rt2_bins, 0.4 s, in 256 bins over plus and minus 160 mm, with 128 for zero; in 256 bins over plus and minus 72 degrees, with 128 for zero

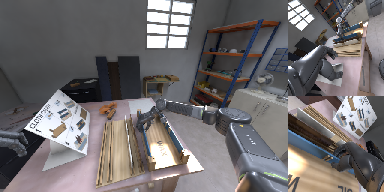R 530 -219 56, 9 3 -100, 30 95 5, 15, tips 14 31 125, 25 61 125, 5 61 125, -10 41 60, -22 40 55. L 369 242 274, 10 -19 -98, -46 86 -21, 54, tips 15 -12 124, 24 -81 125, 6 -81 125, -10 -40 66, -21 -39 60. Base. Head -23 24. Camera 96 -35 540, 82 -35 -44, -39 -92 1

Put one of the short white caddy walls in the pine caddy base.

0 128 128 146 128 128 128 203 129 127 128 127 130 128 128 130 128 128 128 129 128 128 129 128 128 128 128 128 128 111 128 128 128 128 128 128 128 128 128 128 128 128 128 128 128 128 128 128 128 128
